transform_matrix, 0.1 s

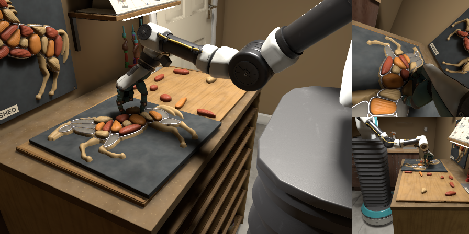R 605 -237 60, 0 0 -100, 66 75 0, 27, tips 15 18 125, 15 75 125, 7 44 68, -9 40 61, -21 39 55. Base. Camera 87 412 471, 43 -77 -47, -88 -48 -1
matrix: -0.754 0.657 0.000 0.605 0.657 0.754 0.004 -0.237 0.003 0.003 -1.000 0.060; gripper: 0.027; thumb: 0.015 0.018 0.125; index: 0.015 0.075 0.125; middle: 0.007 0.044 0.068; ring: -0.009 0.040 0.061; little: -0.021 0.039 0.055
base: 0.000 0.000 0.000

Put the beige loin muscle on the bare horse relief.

matrix: -0.754 0.656 -0.001 0.604 0.656 0.754 0.004 -0.237 0.003 0.003 -1.000 0.080; gripper: 0.012; thumb: 0.016 0.027 0.123; index: 0.016 0.065 0.124; middle: 0.007 0.044 0.066; ring: -0.009 0.041 0.058; little: -0.021 0.040 0.053
